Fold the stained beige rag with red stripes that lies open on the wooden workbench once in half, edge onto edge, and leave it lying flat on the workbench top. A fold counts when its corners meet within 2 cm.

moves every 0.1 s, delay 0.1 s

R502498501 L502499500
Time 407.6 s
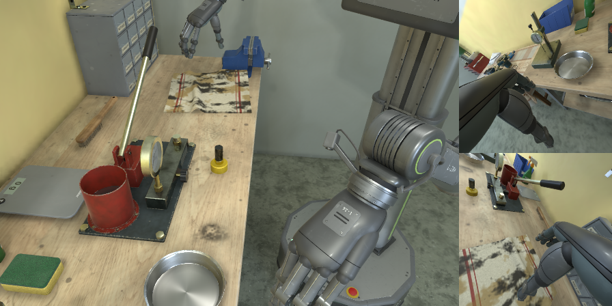C538 R479610542500600500421500439114t518487647i525624648m505625649r485625645l467623622e523506624 L529620327500600500579500561114t518513647i525376648m505376649r485375645l467377622e619603375

hold
Ri501500500r500488501l500497501
Ri502500500m502500500r500451492l502474508
Ri503500500r502430465l507437495 L501499500
Rm502500500r503441437l509429462
Rr502473445l506454446
Rm501500500r501495470l501487457
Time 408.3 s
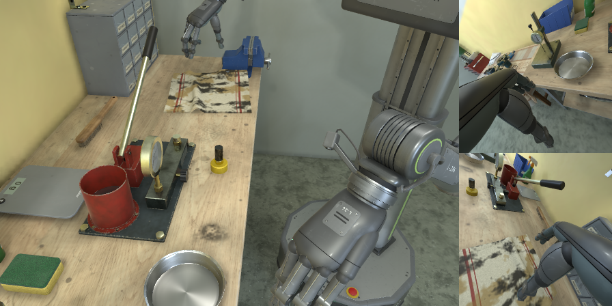C538 R479610542501600500421500439114t518487647i528624648m507625649r488548596l474549603e523506624 L529620327500600500579500561114t518513647i525376648m505376649r485375645l467377622e619603375

Rl500500484
Ri500499500l500502493
R502499499500502501500t500503501i500494501m500496500l501501496
R503503495500504501500t500507501i500491501m500493500
R506508491500506501500t500510501i500489500m500490500
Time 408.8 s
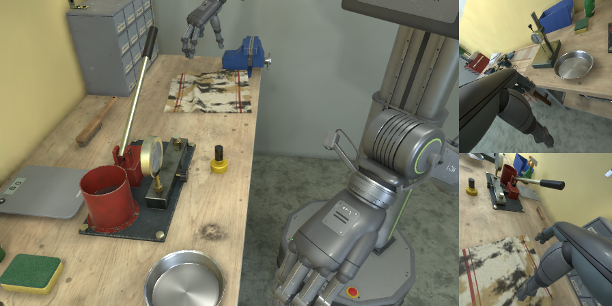C538 R478611542500600500420500440114t518489647i528620649m508622649r488547579l474546571e525510626 L529620327500600500579500561114t518513647i525376648m505376649r485375645l467377622e619603375

R508512488500508500500t500511500i500490500m500489500 L502499500
R509514485500509500500t500510500i500490500m500489500
R508515483500510500500t500510500i500490500m500489500
R508515482500510501500t500511500i500489500m500490500
R507515482500511501500t500511500i500489500m500489500
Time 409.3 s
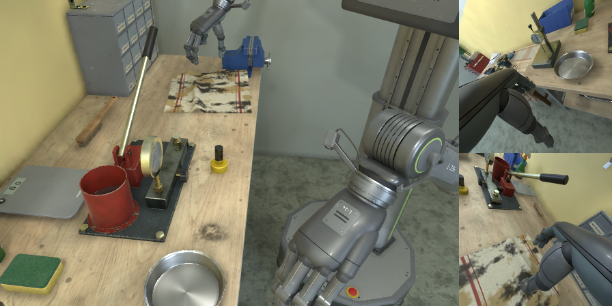C538 R481617536500600500413500451080t518505648i528602649m507605649r488547579l475546571e536547627 L529620327500600500579500561114t518513647i525376648m505376649r485375645l467377622e619603375

R508515483500511501500t500510500i500489500m500489500
R508515483500511500500t500510500i500489500m500489500
R508515484500510500500t500510500i500495500m500489500
R507515483500510501500t500509500i500495500m500495500
R507516484500510501500t500503500i500497500m500495500
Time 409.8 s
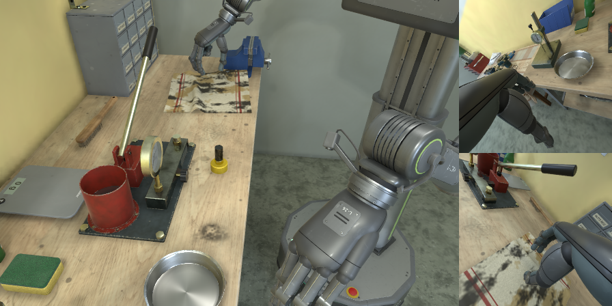C538 R484624528499600499406499466048t518522648i528588649m507588649r488547579l475546571e547579615 L529620327500600500579500561114t518513647i525376648m505376649r485375645l467377622e619603375

R507516483500511501500t500503500
R507516484500511500500t500502499i500498499r500501499
R507517484500511500500t500509498i500495499m500495499r500501497l500501498
R507517485500510500500t500502500i501500500m501500500r500501500l501500500
R507518486501510501500t500503500i500499500m500498499r500499500
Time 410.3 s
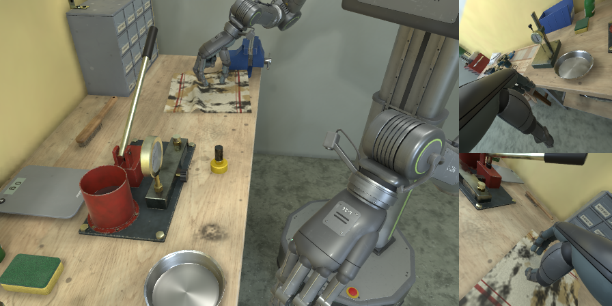C538 R486632521498600499402498482035t518529647i528582649m507583649r488548577l474547570e559602596 L529620327500600500579500561114t518513647i525376648m505376649r485375645l467377622e619603375

R506519489501510501500t500497501i500503500m500502500r500500501l500500501
R504520492500510501500
R503518496500509501500
R502514498500507501500
R502509500
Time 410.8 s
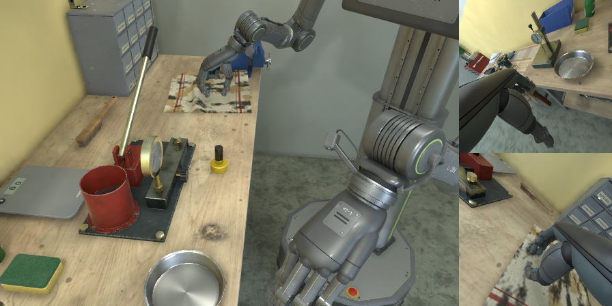C538 R487640517498600500400498496039t518527648i528585649m508584649r488548578l474547571e570612581 L529620326500600500579500561114t518513647i525376648m505376649r485375645l467377622e619603375

R501505500500502500500
hold
hold
hold
hold
hold
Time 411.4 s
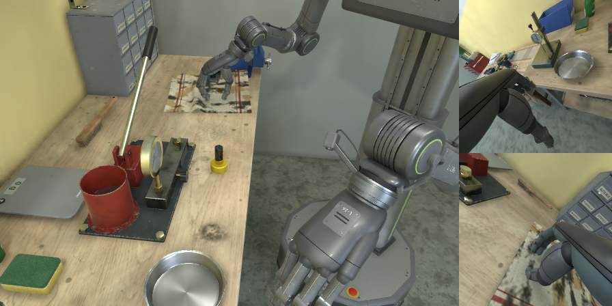C538 R487642517498600500400498499039t518527648i528585649m508584649r488548578l474547571e571613580 L529620327500600500579500561114t518513647i525376648m505376649r485375645l467377622e619603375

R502498501
hold
R502498501
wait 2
R501505500
R501512499
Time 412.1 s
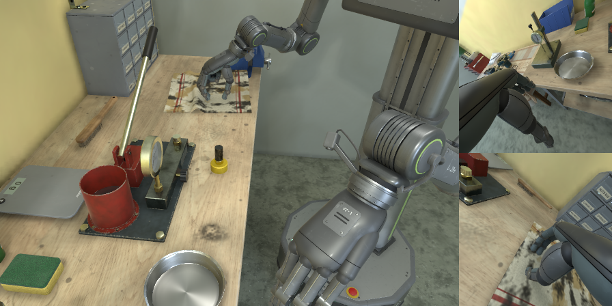C538 R488643517498600500400498499039t518527648i528585649m508584649r488548578l474547571e571613580 L529620327500600500579500561114t518513647i525376648m505376649r485375645l467377622e619603375

R501518500
R501519500
R501515500
R501510500
hold
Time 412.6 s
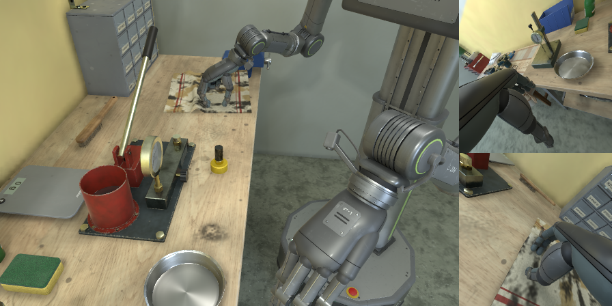C538 R488650517498600500400498499040t518527648i528585649m508584649r488548578l474547571e575614578 L529620327500600500579500561114t518513647i525376648m505376649r485375645l467377622e619603375

hold
hold
R499501497
R498501492i500500501m500501501
R495501483
R493501475
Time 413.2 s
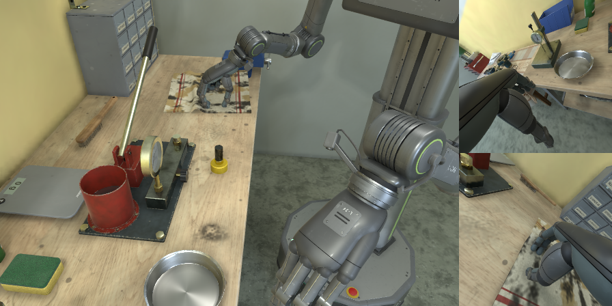C538 R487650515498600500400498499040t517527648i528585649m508584649r488548578l474547571e574616574 L529620327500600500579500561114t518513647i525376648m505376649r485375645l467377622e619603375

R491501470t502499500
R491501469
R491501470
R491501471
R493501476t502500501
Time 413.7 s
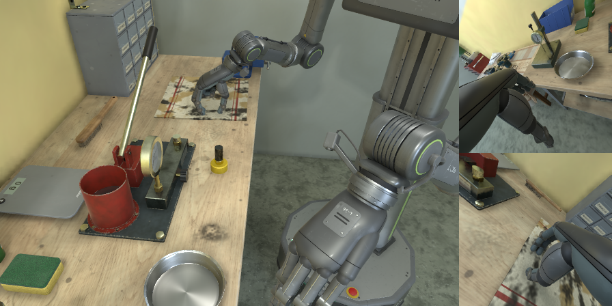C538 R483650503498600500400498499040t517526648i528584650m508584649r488548578l474547571e571621559 L529620326500600500579500561114t518513647i525376648m505376649r485375645l467377622e619603375

R495501482
hold
Ri500500499
Rt502500500
Ri501500500m500501500
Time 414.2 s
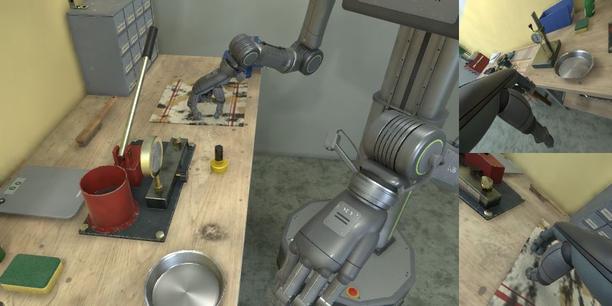C538 R481650497498600500400498499040t517527648i528584649m508584649r488548578l474547571e569622553 L529620327500600500579500561114t518513647i525376648m505376649r485375645l467377622e619603375

Rt503500500
R501500500
R501494500i499500500
R501486502
R505477511500501500500
R512472522500502500500t498500500
R520475537500502500500m500499500
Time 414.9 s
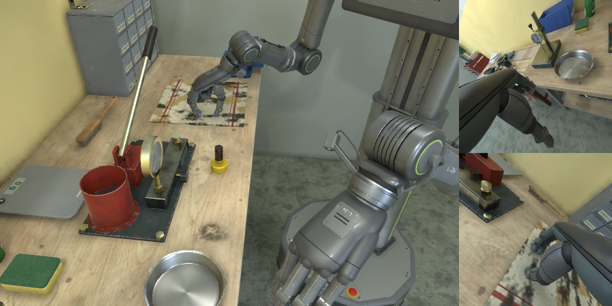C538 R482645499498600500400498499040t520527648i528584649m508585649r488548578l474547571e568621557 L529620326500600500579500561114t518513647i525376648m505376649r485375645l467377622e619603375

R525481547500502500500
R528488554
R529492556500502500500
R529495556
R529496555500502499500
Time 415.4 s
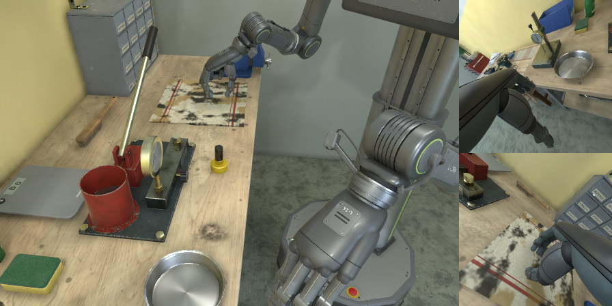C538 R493638520497600500400497503040t518527648i528584649m508584649r488548578l474547571e575610586 L529620327500600500579500561114t518513647i525376648m505376649r485375645l467377622e619603375

R529496555500502499500
R529497556
R530498556500502500500
R530500555
R529502552500502500500
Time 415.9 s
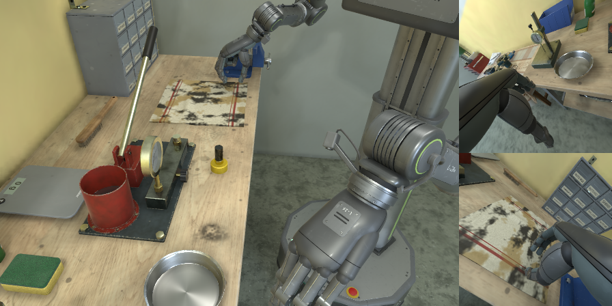C538 R505637545498600500400498505040t518527648i528584649m508584649r488548578l474547571e585584617 L529620327500600500579500561114t518513647i525376648m505376649r485375645l467377622e619603375

R526507547
R518513534
R510518519500501500500
R505514507
R502507502
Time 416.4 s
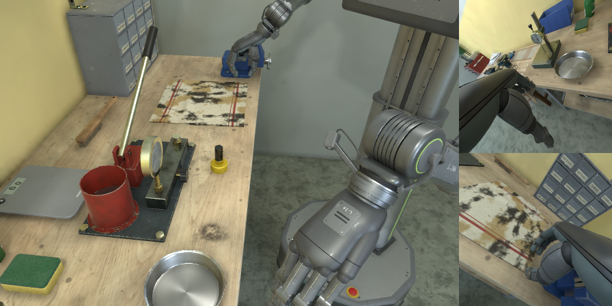C538 R514642561498600500400498507040t518527648i528584649m508584649r488548578l474547571e594570626 L529620327500600500579500561114t518513647i525376648m505376649r485375645l467377622e619603375

hold
hold
hold
R502510498
R502520496
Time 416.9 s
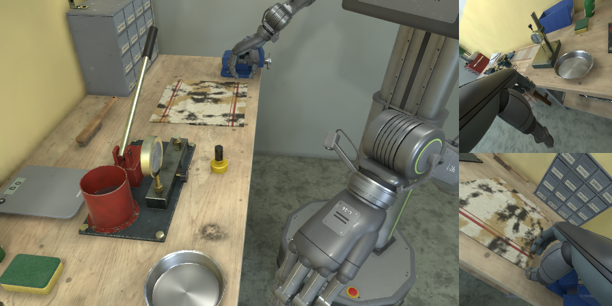C538 R514644561498600500400498508040t518527648i528584649m508584649r488548578l474547571e595571625 L529620327500600500579500561114t518513647i525376648m505376649r485375645l467377622e619603375

R502522496
R502515498
R501508500
hold
Ri501500500m500501500
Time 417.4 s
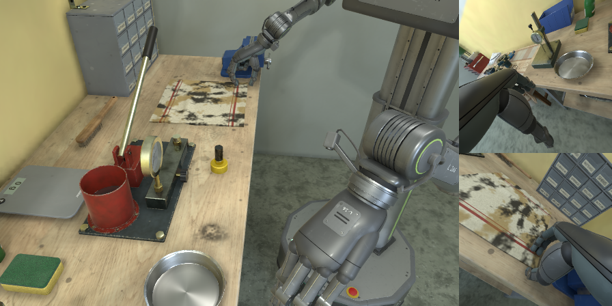C538 R514650560498600500400498507040t518527648i528584649m507584649r488548578l474547571e599577620 L529620327500600500579500561114t518513647i525376648m505376649r485375645l467377622e619603375

hold
Ri501501500
Rt500502500i500499501m500499501
R500502501t500506500i500496501m500496501
R499502501i500496500
R498503501t500506500i500493500m500495500
R498503501t500505500i500493500m500494500
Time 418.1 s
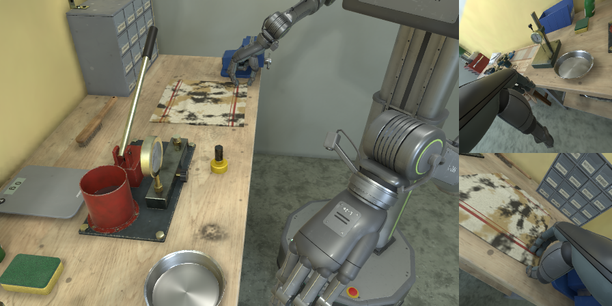C538 R513650560497600500400497507031t518531648i528580649m507580649r488548578l474547571e599577620 L529620327500600500579500561114t518513647i525376648m505376649r485375645l467377622e619603375

R498502501t500505500i500494500m500495500
R498503502t500505500i500493500m500495500
R498503502t500505500i500493500m500495500
R498503501t500505499i500493499m500495500
R498503501t500506499i500500499m500495500
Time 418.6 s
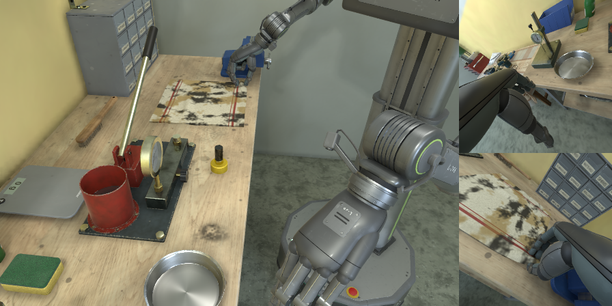C538 R511650560497600500400497507014t518539648i528571650m507572649r488548578l474547571e597577621 L529620326500600500579500561114t518513647i525376648m505376649r485375645l467377622e619603375

R499503501t500505500m500495500
R499502502m500496500
R498502502t500503500m500496500
R497502502t500505500m500496500
R497502502t500506500m500496501
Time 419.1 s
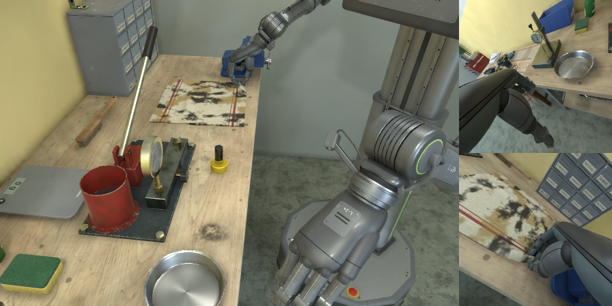C538 R510650560498600500400498507007t518544648i528571648m508565649r488548578l474547571e595577621 L529620326500600500579500561114t518513647i525376648m505376649r485375645l467377622e619603375

Rt500506500m500496501
Rt500508499m500495500
Rt500506499m500499500
R500502501t501522493i499494499m499492496r500500499l501500499
R499496501t503537484i498486495m498484491r500500496l501500497
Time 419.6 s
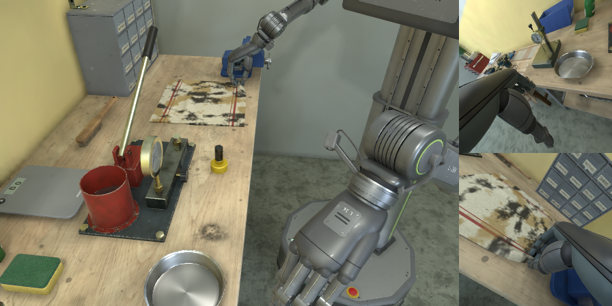C538 R510650560498600500400498507004t518545650i528571649m508563650r488548578l474547571e594577622 L529620326500600500579500561114t518513647i525376648m505376649r485375645l467377622e619603375

R498488502t506547475i497481492m498479487
R495476502t506544476m499478487r500500496l501500497
R493469502r500500497l501501497
R494475501t505542477i498485494r500500497
Rr500501497l500501497
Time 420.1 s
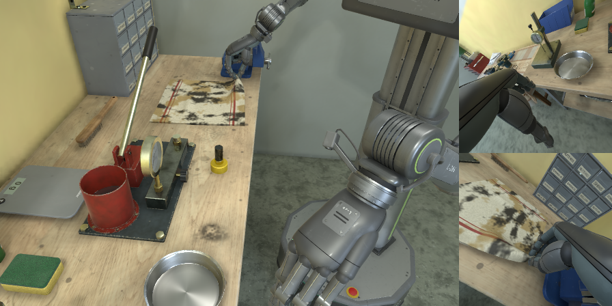C538 R507641561498600500400498508000t519549648i528567647m507564650r488548572l475548566e585568628 L529620327500600500579500561114t518513647i525376648m505376649r485375645l467377622e619603375

Rr500501497l500500497
Rr500501497l500500497
Rr500501497l500501497
R500497500
R495488501r499501498
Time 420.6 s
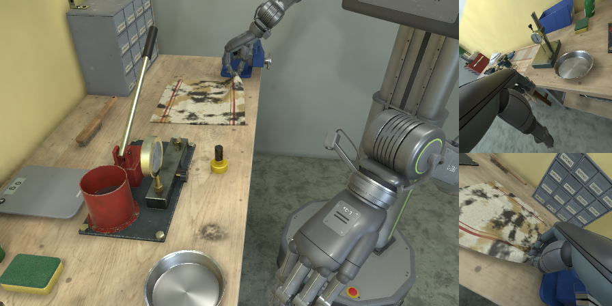C538 R507640561498600500400498508000t520549648i528566647m507564650r489549568l474549561e583567628 L529620327500600500579500561114t518513647i525376648m505376649r485375645l467377622e619603375

R488478502r499502499l500501499
R479470503
R473467503r500501499
R466468504501499499500
R460471505
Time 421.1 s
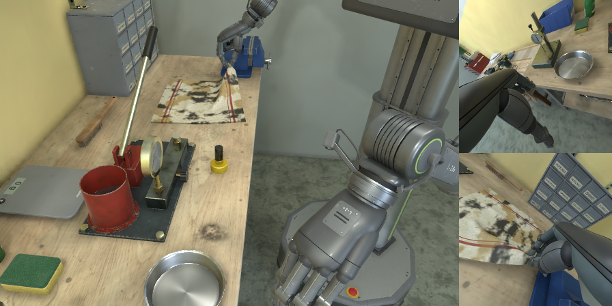C538 R497629563498600500400498507000t520549648i528566647m507564650r488551567l474550560e561548635 L529620327500600500579500561114t518513647i525376648m505376649r485375645l467377622e619603375

R454476506
R450482507
R448491507
R447499508
R448508508500499500500
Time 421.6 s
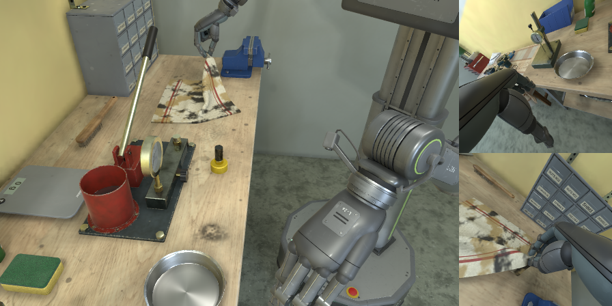C538 R474623566500600500400500507000t520549648i528566647m508564650r488551566l474550560e538530632 L529620327500600500579500561114t518513647i525376648m505376649r485375645l467377622e619603375

R451517508
R456527507
R464537505
R472542503
R480543502500499501500
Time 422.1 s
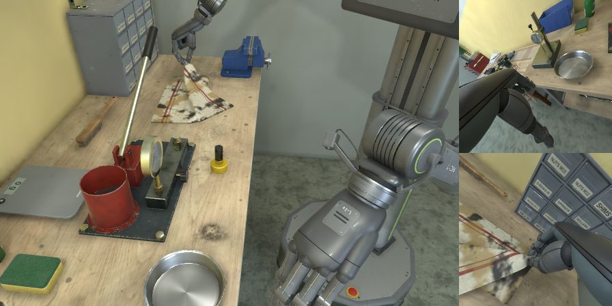C538 R455636569500600500400500506000t520549648i528566647m508564650r488551566l474550560e538552626 L529620327500600500579500561114t518513647i525376648m505376649r485375645l467377622e619603375

R486536502
R492528501
R497517500
R500508500
R502502500500500500500
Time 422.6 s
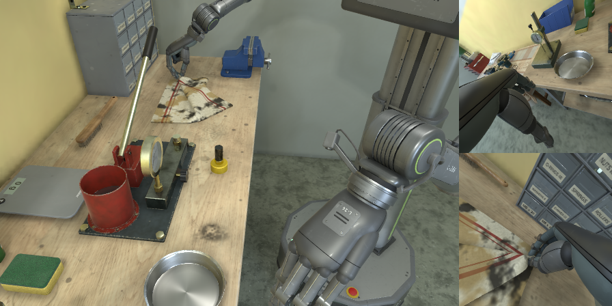C538 R450647569500600500400500505000t520549648i528566647m508564650r488551566l474550560e541567620 L529620327500600500579500561114t518513647i525376648m505376649r485375645l467377622e619603375

R502500500
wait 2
R501498499t503537480i497488495m498481489r500500501l500500501
R501497499t500515492i498500499m499497495r500499505l500500503
R501497499t498487499i500513501m500514499r500497510l501498508
R501497499t498477500i500517502m499520500r500499507l501498506
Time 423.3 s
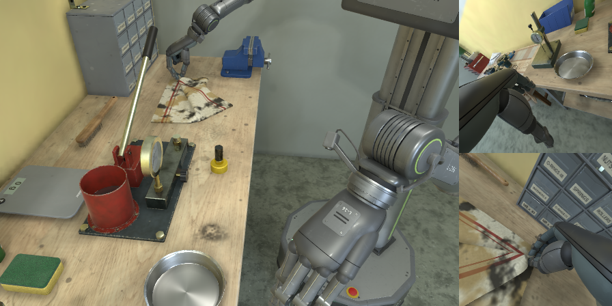C538 R450647569500600500400500505000t520550647i528569647m507566649r488550570l474550562e541567620 L529620327500600500579500561114t518513647i525376648m505376649r485375645l467377622e619603375

Rt497473501i501517502m500521501r500499503
R501497499t499485501i500508501m500511501r500500502l500500502
R502492499500498500500t500496500i500502500m500502500r500500502
R504484499500496500500t500501500i500499500r500500502l500500502
R510473497500492501500r500500502
